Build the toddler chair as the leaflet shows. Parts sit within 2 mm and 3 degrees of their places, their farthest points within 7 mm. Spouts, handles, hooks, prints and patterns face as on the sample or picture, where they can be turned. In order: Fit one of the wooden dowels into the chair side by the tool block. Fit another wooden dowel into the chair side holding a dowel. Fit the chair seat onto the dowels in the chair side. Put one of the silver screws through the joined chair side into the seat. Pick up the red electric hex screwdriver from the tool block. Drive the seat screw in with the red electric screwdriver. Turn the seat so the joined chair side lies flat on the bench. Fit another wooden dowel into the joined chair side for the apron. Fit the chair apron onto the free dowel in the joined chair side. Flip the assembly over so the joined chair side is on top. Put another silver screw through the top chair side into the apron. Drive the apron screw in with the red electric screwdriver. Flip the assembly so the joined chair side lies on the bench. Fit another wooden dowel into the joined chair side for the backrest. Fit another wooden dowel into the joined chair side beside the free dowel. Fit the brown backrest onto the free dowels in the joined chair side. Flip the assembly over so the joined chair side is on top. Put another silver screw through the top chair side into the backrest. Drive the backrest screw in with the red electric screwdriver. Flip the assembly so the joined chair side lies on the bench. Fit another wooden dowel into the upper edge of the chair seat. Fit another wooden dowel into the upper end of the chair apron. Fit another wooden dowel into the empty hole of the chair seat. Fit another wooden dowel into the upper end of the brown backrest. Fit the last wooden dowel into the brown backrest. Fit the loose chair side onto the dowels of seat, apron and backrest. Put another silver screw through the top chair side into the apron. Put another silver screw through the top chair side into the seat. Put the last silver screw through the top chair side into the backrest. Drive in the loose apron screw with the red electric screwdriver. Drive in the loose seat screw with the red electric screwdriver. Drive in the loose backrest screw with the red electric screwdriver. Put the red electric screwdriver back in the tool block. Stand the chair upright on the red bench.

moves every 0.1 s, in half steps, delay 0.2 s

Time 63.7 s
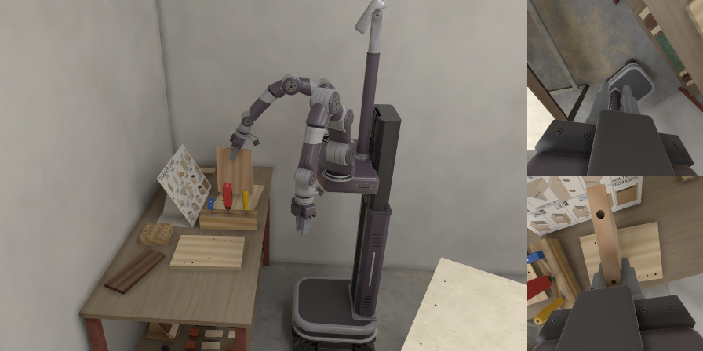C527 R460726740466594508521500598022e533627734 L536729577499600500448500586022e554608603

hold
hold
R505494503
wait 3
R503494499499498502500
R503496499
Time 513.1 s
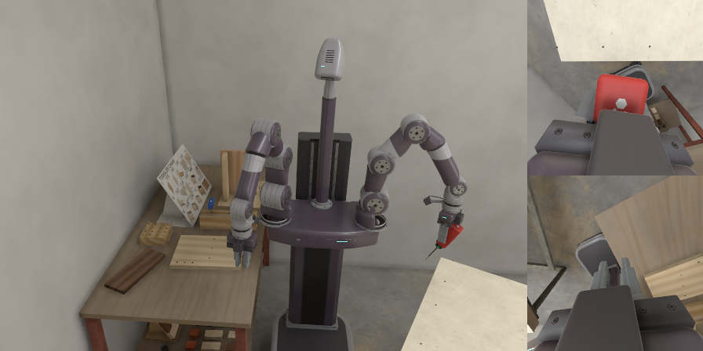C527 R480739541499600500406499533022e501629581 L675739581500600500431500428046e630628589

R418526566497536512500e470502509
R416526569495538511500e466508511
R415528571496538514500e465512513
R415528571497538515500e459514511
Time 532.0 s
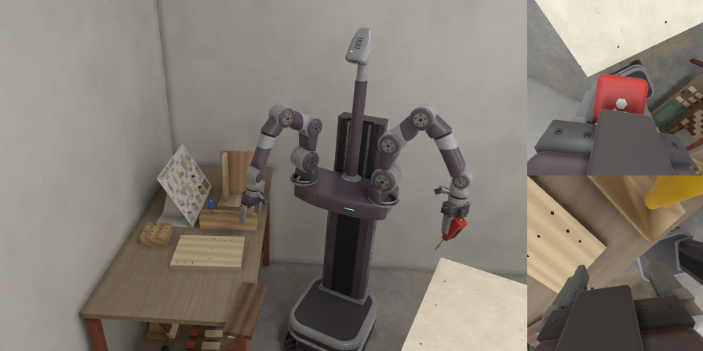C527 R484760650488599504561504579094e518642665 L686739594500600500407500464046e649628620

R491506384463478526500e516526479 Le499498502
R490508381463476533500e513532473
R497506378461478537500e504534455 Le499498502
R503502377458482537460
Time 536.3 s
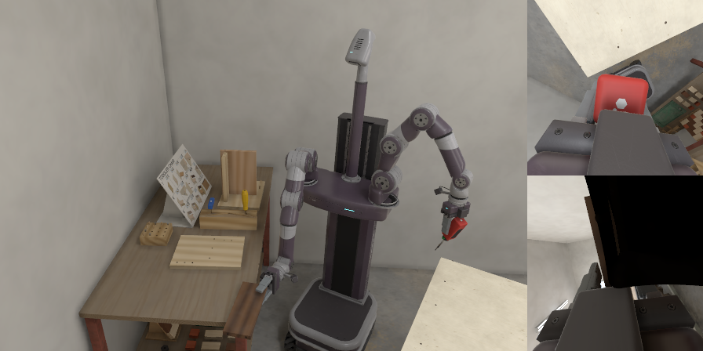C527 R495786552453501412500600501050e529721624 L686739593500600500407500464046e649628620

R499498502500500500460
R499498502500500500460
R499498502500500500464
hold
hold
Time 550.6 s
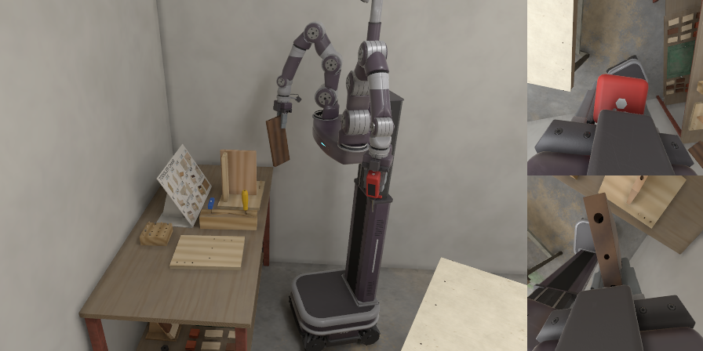C527 R523689753494599489440505579022e558570748 L600683579500600500412500548046e596572624

R462558554493452507500
R450556558494452508500
R440554558494452508500
R432552558494454508500
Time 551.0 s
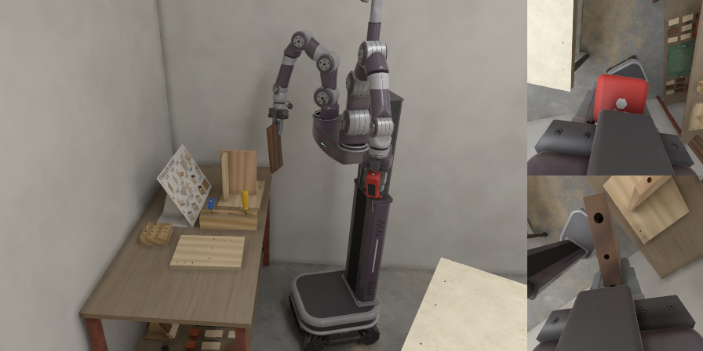C527 R517703764495598482415505552022e546581760 L600683580500600500412500548046e596572624

R430552554496458507500
R439548546496466507500
R451544537498474506500
R467538524499482504500
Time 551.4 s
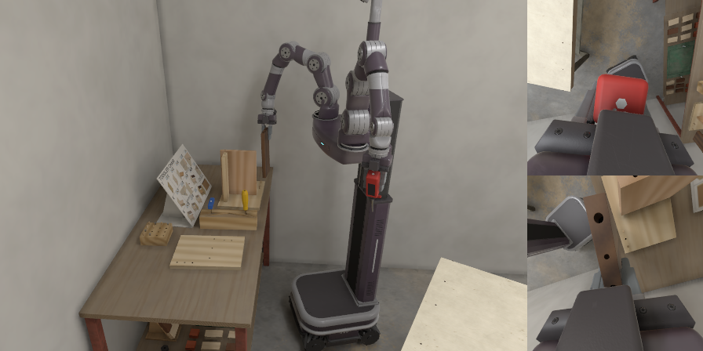C527 R504713775497597476403503525022e532596772 L600682580500600500412500548046e596572624

R483530511498490503500
R493520503
R500510500
hold
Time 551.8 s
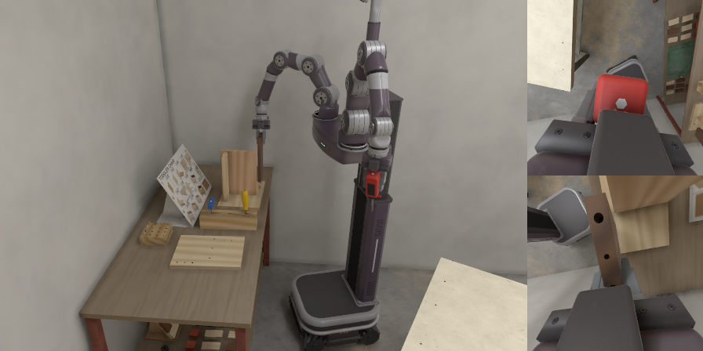C527 R496723780498597474401500511022e526606777 L599682580500600500412500548046e596572625

R500498500
hold
hold
hold
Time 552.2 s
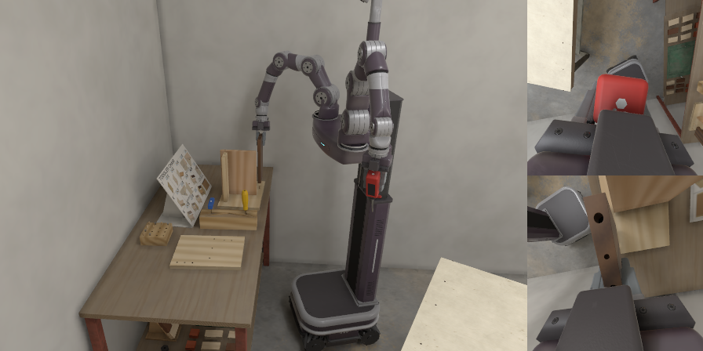C527 R496725780497597474401500511022e525608777 L600682580500600500412500548046e596572625

hold
R503496499
hold
R503496499
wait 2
R501500498
R501504498
R501508498
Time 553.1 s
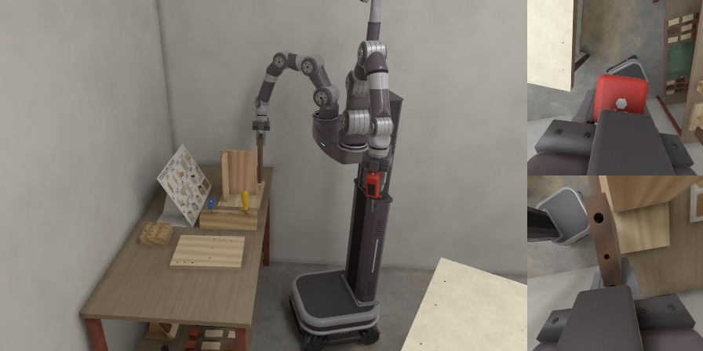C527 R496724780497597474401500511022e525608777 L600682580500600500412500548046e596572625

R501510498
R501510498
R500506500
hold
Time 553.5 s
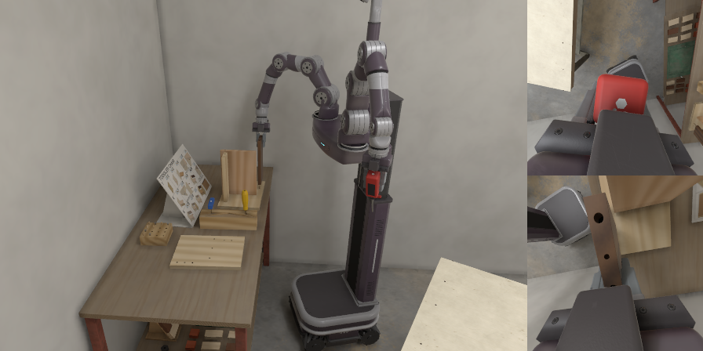C527 R496727780497597474401500511022e524610778 L600682580500600500412500548046e596572625

R503498499
hold
hold
R500498500
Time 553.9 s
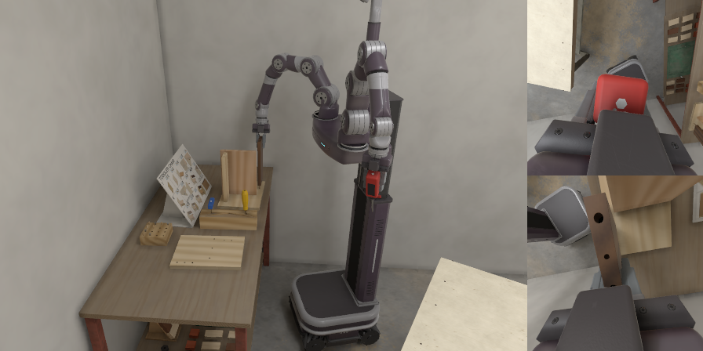C527 R496728780497597474401500511022e524611778 L600682580500600500412500548046e596572625

R500500500
R501504498497500501500
R501506498
R502508501
R502508501
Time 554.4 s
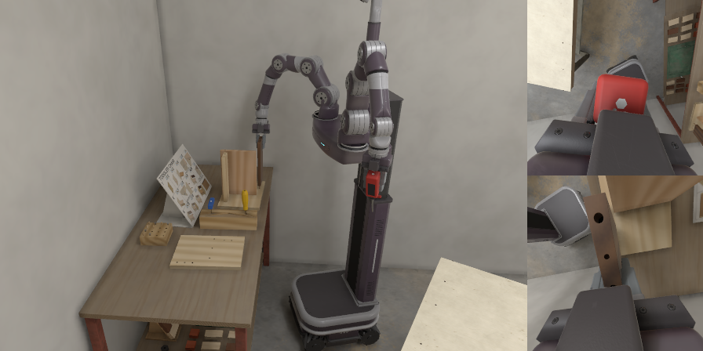C527 R496729779497596474401500511022e524611778 L600682580500600500412500548046e596572625

R501506498
R501504498
R503502499
R503502499
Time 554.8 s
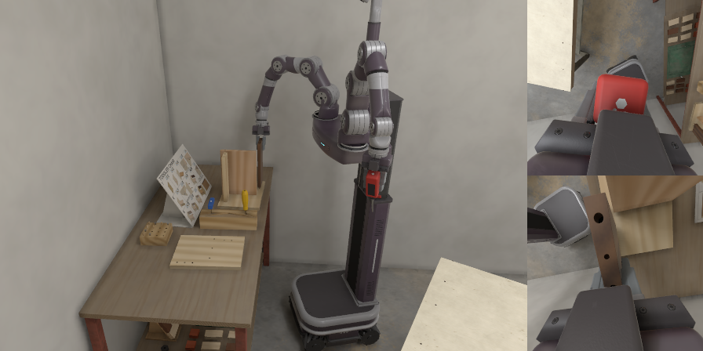C527 R496731779497596474401500511022e523613778 L600682580500600500412500548046e596572625

R501502498
hold
hold
hold
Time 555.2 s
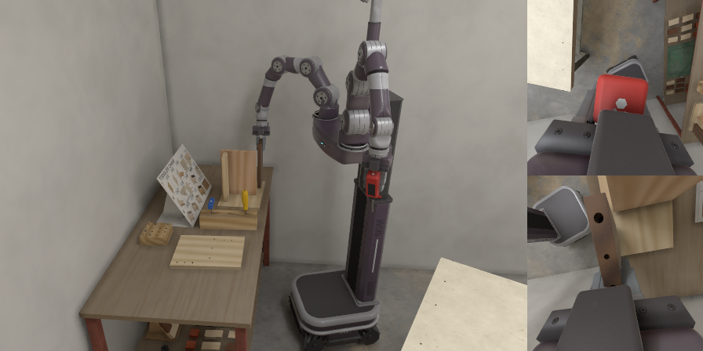C527 R496732779497597474401500511022e523614778 L600682580500600500412500548046e596572624

R501504498
R501506498
R501508498
R502512497
R502516497
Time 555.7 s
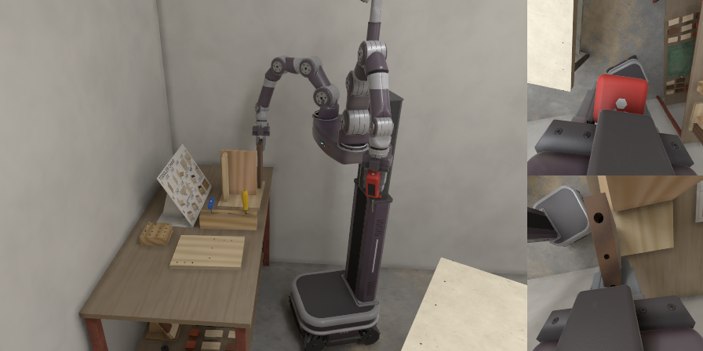C527 R496732779497597474401500511022e523614779 L600682580500600500412500548046e596572624

R501518496
R501520496
R501522496
R501522496
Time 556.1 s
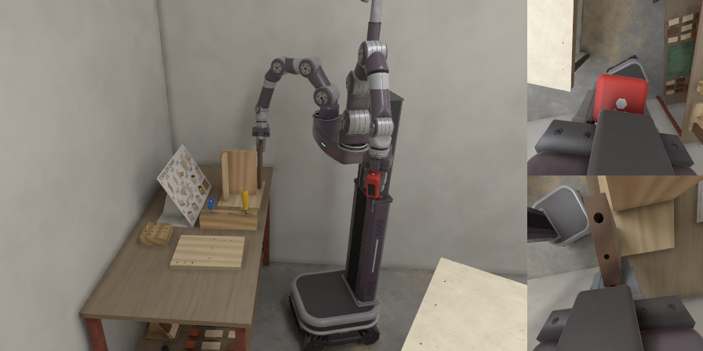C527 R496733779497597474401500511022e522615779 L600683580500600500412500548046e596572624

R501520496
R501520496
hold
hold
R502520494
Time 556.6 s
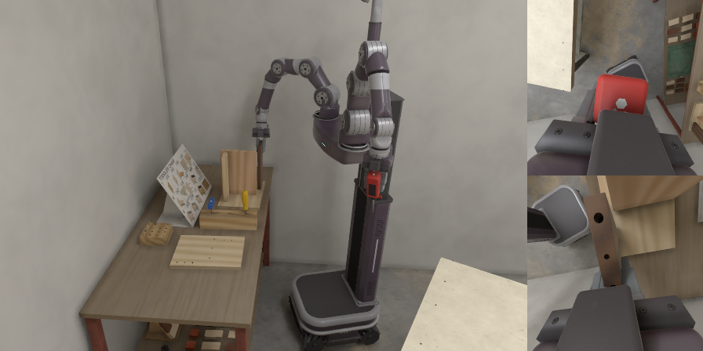C527 R496734779497597474401500511022e522617779 L600683579500600500412500548046e596572624

R502522494
hold
R501524496
hold
R502524494
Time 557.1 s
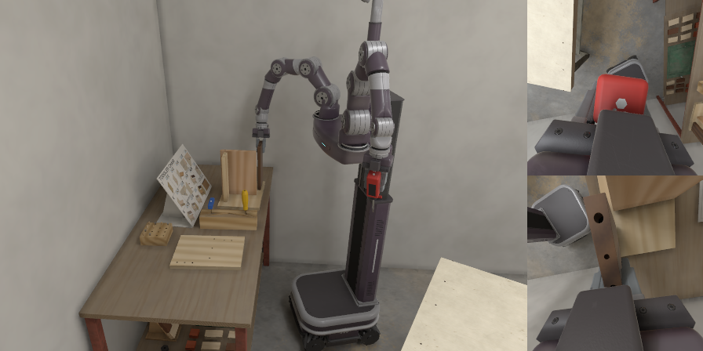C527 R496735779497597474401500511022e522617779 L600683579500600500412500548046e596572624

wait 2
R502522497
R502518497
R501512498
R502504501498500499500
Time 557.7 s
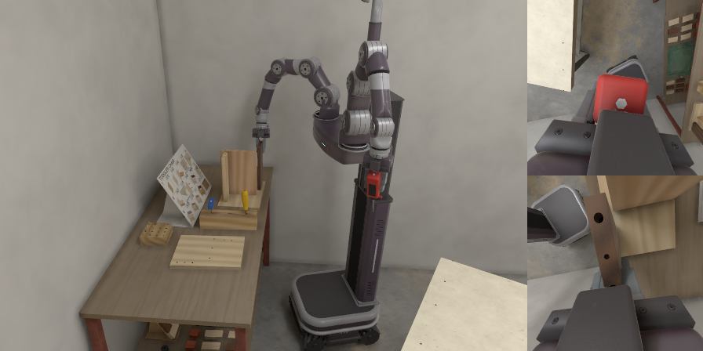C527 R496735779497597474401500511022e522617779 L600683579500600500412500548046e596572624

R502500501
R502498501
hold
hold
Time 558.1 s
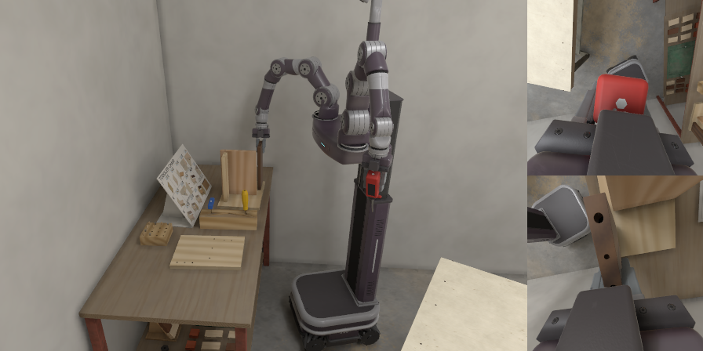C527 R496735779497597474401500511022e522617779 L600682580500600500412500548046e596572625

R503500502500500500528
hold
hold
hold
hold
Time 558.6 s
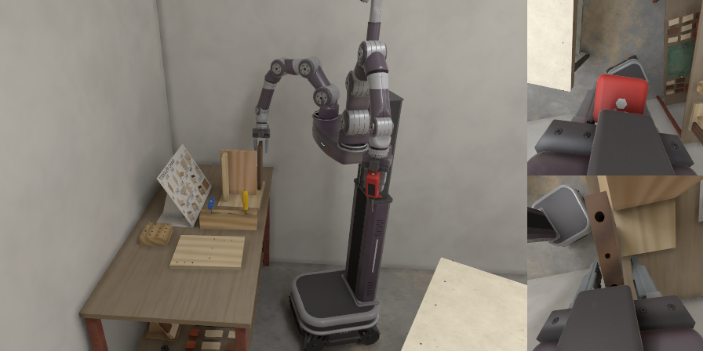C527 R496735780497597474401500511050e522617779 L600682580500600500412500548046e596572625

R500498500
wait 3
R501492503
R501480506
R502464511
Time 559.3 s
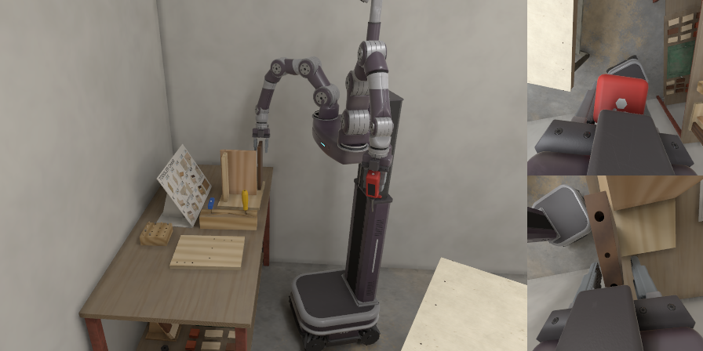C527 R496735780497597474401500511050e522616779 L600682580500600500412500548046e596572625

R503450514
R503436517
R502426518
R503420517
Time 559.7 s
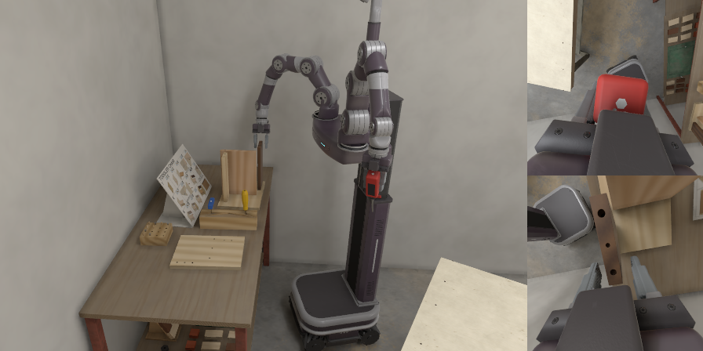C527 R496729781497597474401500511050e525611779 L600682580500600500412500548046e596572625

R503418514
R502420511
R500426507
R501444503
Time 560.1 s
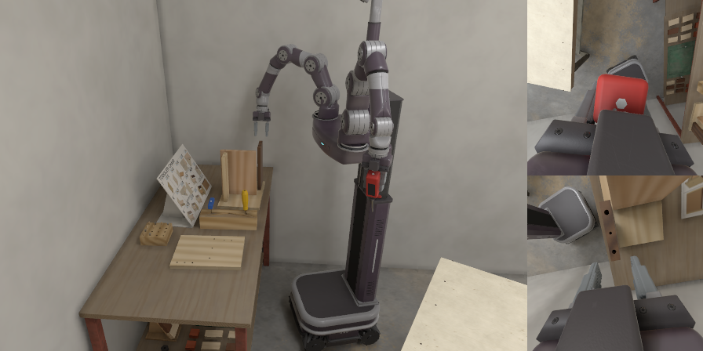C527 R497710785497597474401500511050e531599777 L600682580500600500412500548046e596572625

R500462500
R500482500
hold
hold
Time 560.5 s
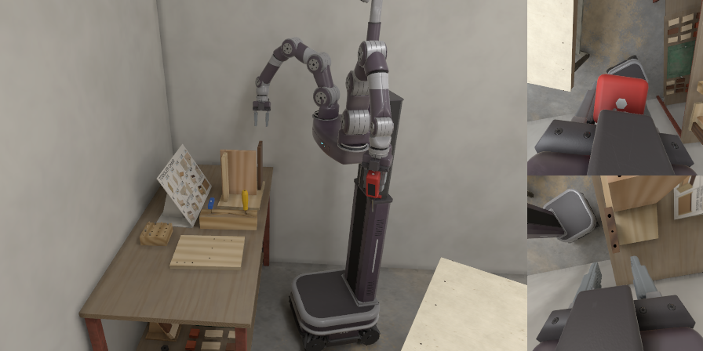C527 R497698786497597474401500511050e535591774 L600682580500600500412500548046e596572625

hold
hold
B501502500
B504507500
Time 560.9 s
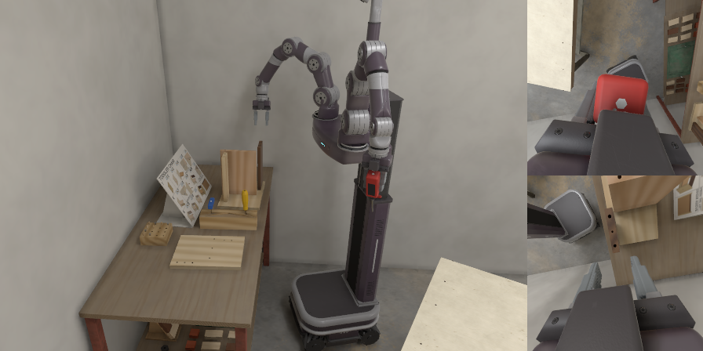C527 R497697786497597474401500511050e535591774 L600682580500600500412500548046e596572625

R500498500 B508515500
B512523500
B516531500
B519537499
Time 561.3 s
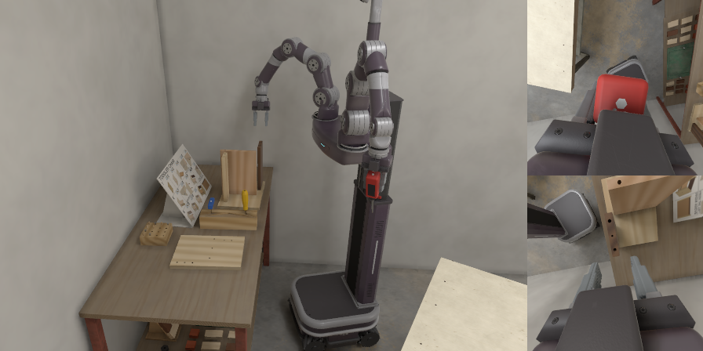C527 R496698784497596474401500511050e534591770 L599682578500600499412500548046e594572621

B522543499
B525549500
R500500500 B528553500
B530557499
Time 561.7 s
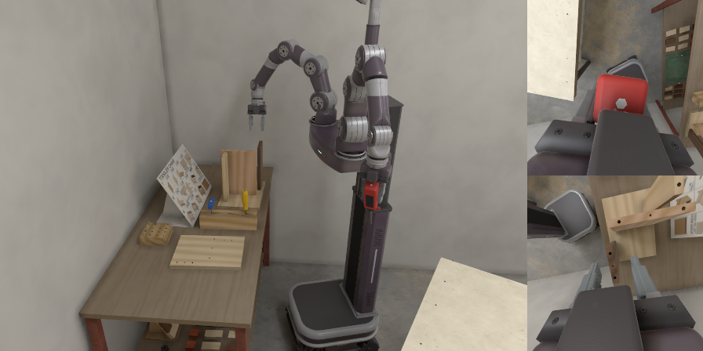C527 R490697763497596474401500511050e529591753 L593682556500600499412500548046e589572604

B531559499
B531561500
B531561500
B531560499
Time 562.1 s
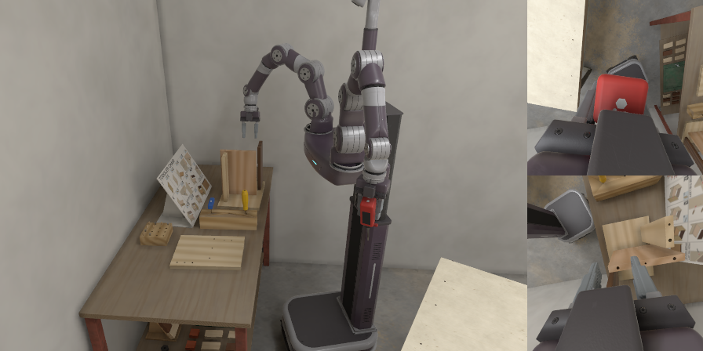C527 R483698740497596474401500511050e521591727 L585682533500600499412500548046e581572577

B531559499
B529557500
B527553500
B525547500
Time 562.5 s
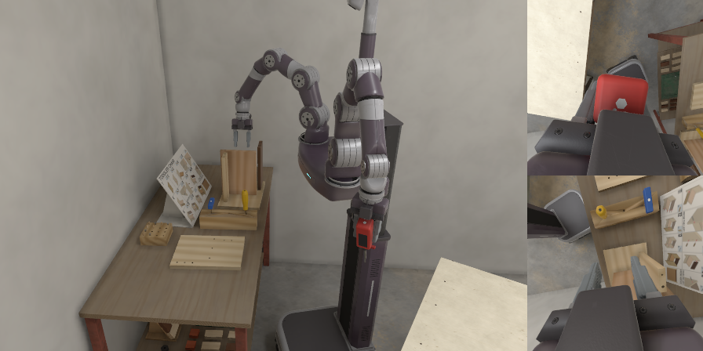C527 R473697707497597474401500511050e513591698 L575683500500600500412500548046e572572549

B522542499
B519536499
B515529500
B511522500
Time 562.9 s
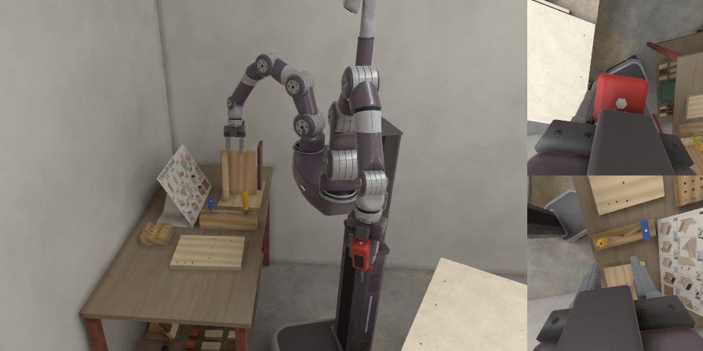C527 R467697687497597474401500511050e505591675 L568683480500600500413500548046e565572526

B507515500
hold
hold
hold
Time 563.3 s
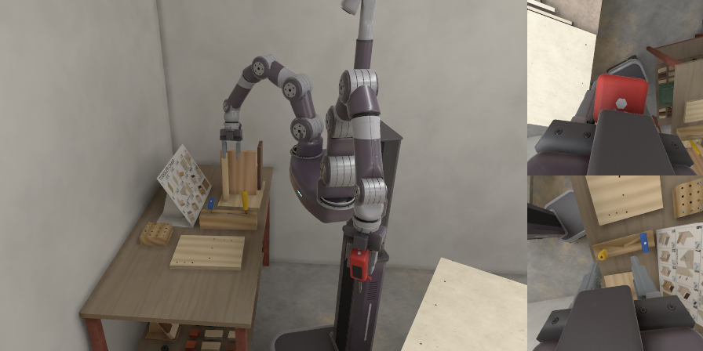C527 R463697676497597474401500511050e502591664 L565683468500600500413500548046e561571515

hold
hold
hold
hold
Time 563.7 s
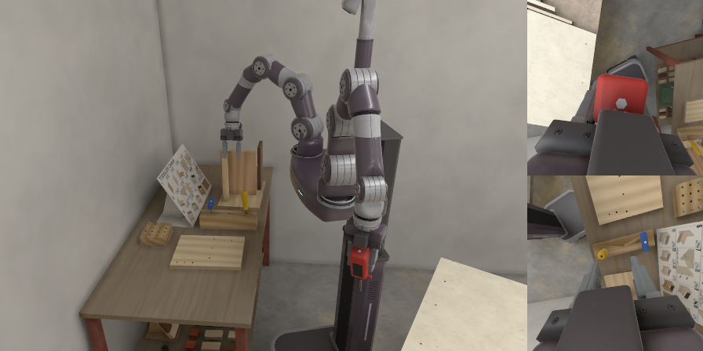C527 R464698677497596474401500511050e502591664 L565682470500600499413500549046e561572514

hold
hold
hold
R502506501 L502502501
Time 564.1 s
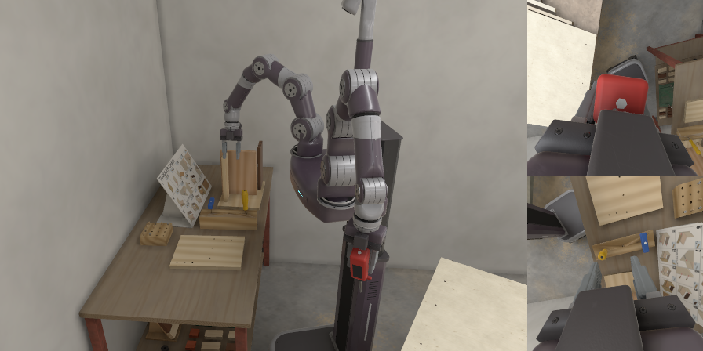C527 R463697676497597474401500511050e502591664 L565683469500600500413500549046e561572514

R500518500e500518500 L500516500e499518502
R500530500e501534498 L500530500e499534504
R500542500e500542500 L500542500e500542500
R500548500e496546502 L500546500e502542494
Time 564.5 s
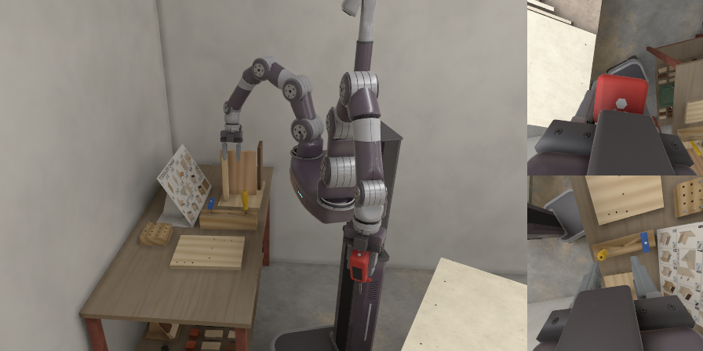C527 R464701676497597474401500511050e502593664 L565686469500600500413500548046e561573514

R502548501e496544502 L502546501e501542496
R502542501e500540500 L502538501e500540500
R502538501e501538498 L500534500e501538503
R500534500e501538498 L500534500e499538504
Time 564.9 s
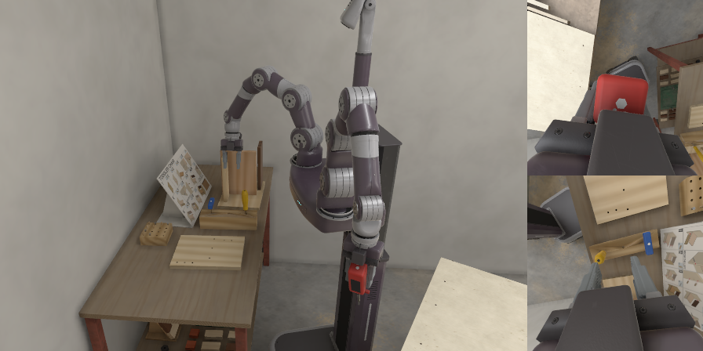C527 R463710676497597474401500511050e501602665 L565695469500600500413500549046e562583513

R501536498e501538498 L502536501e499540504
R500540500e500540500 L502538501e501540503
R502540501e500542500 L500538500e499540502
R502534501e503538499 L500532500e499538504
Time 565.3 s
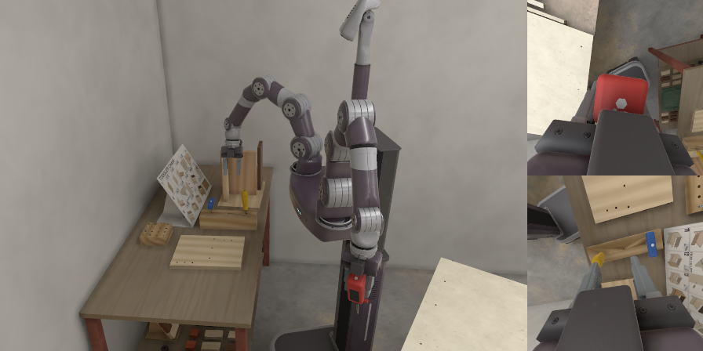C527 R463720676497597474401500511050e502611664 L565705469500600500413500549046e561592513

R500524500e505532496 L502522501e499534512
R500512500 Le499518509
R502502501 L500500500
hold
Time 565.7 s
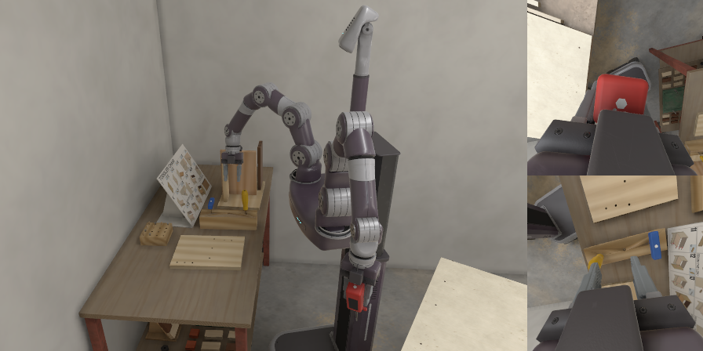C527 R463726676497597474401500511050e502619664 L565711469500600500413500549046e561600514

hold
hold
R509502494
R519504486502498501500
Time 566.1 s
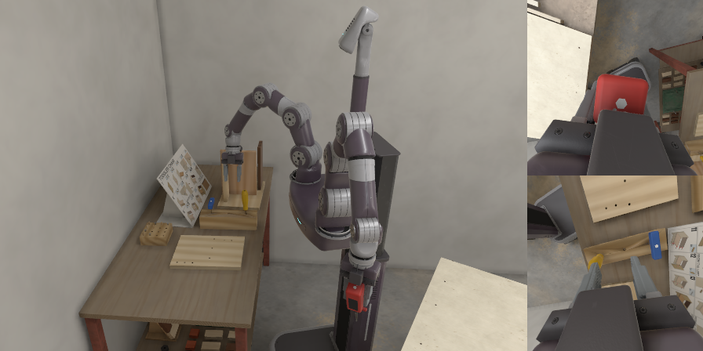C527 R464726676497597474401500511050e502620664 L565711469500600500413500549046e561600514

R534508492509496504500
R547516505518496505500
R557526533529500507500
R561532560537504510500
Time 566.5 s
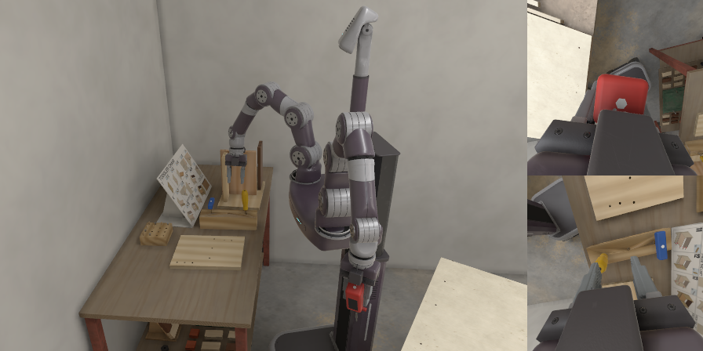C527 R468728675496597477400498510050e505618662 L565711469500600500413500549046e561600514

R557530584541508515500
R551524601546512518500
R543516608544518520500
R537508606541522522500e557540487 Le499498502
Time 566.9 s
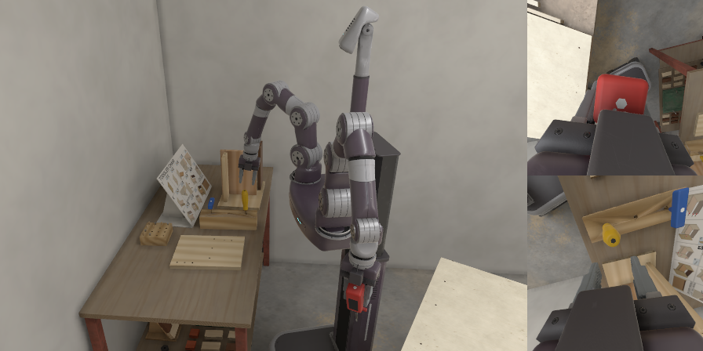C527 R481734689486599506402485511050e512617662 L565711469500600500413500549046e561600514

R537500604539522521500
R540494599536524519500
R543490598534524520496e528532504
R548488604537524520500e509512540 Le501500498
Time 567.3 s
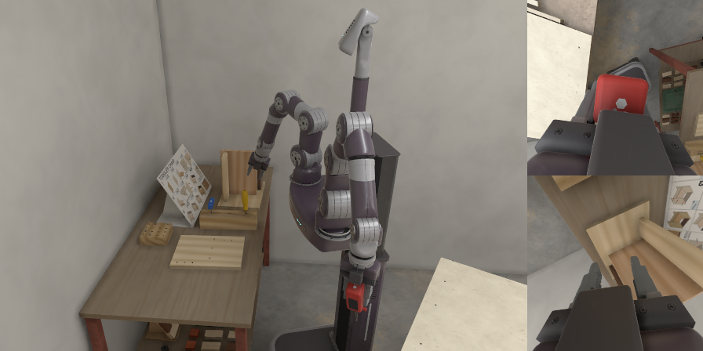C527 R489736711474589537408466519050e524625659 L565711469500600500413500549046e561600514

R551482608539522521500e510510554
R556472611543520522500e516520552 Le501502506
R553464605548510522500
R542460593549496520500
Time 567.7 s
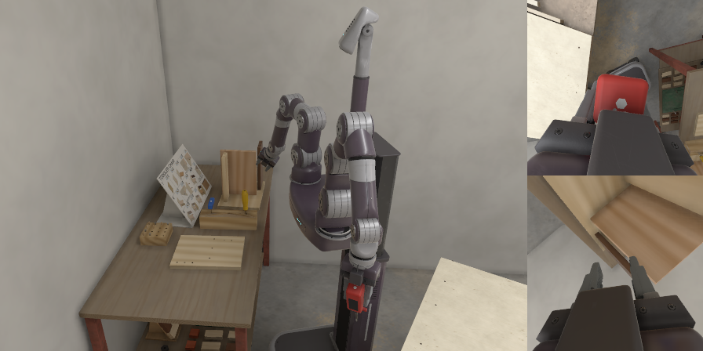C527 R499732734470571564419446521046e529630664 L565711469500600500413500548046e561600513

R528458577551480517500
R514462555549466513500 L500498500
R505470532546456507500
R499480512544450498500
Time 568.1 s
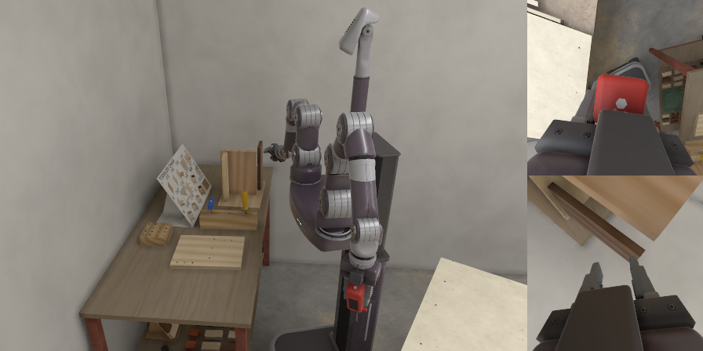C527 R506725750458543580427432498046e536638674 L565711469500600500413500549046e561600514

R494494494543446493500
R491510484544446488500
R491526477545448487500
R492540476547450488500
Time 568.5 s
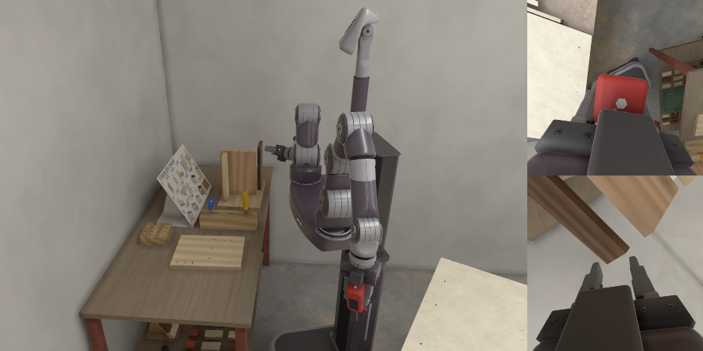C527 R506721753426516566439443445046e545649682 L565711469500600500413500548046e561600514

R494550472545452489500
R497558469547456490500
R498562474545460494500
R492572483537466495500
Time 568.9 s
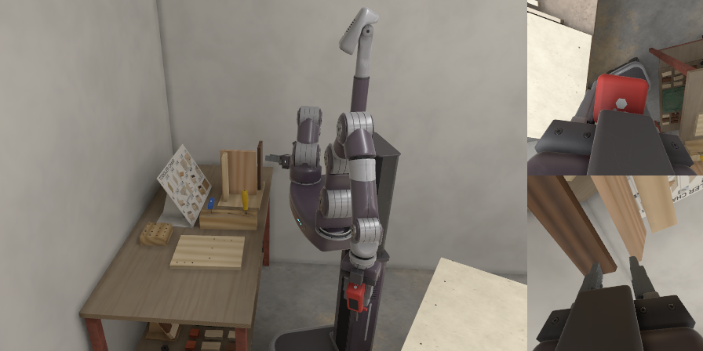C527 R504730748407504538463474411046e552667689 L565711470500600500413500549046e561600514

R485580490526474498500
R478580500514482497500
R478570504506490499500
R482548505501496498500e492556509 Le499498502
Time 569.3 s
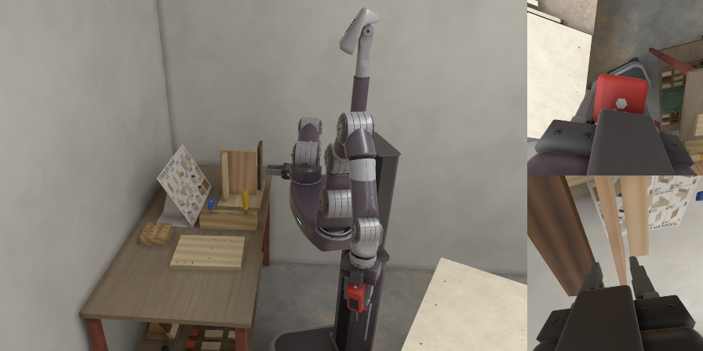C527 R503743745401500516484497401046e554689694 L566711470500600500413500549046e561600514

R489528505500498500500e495526511 Le499496502
R493512503e497508505
R497502501498502499500
hold
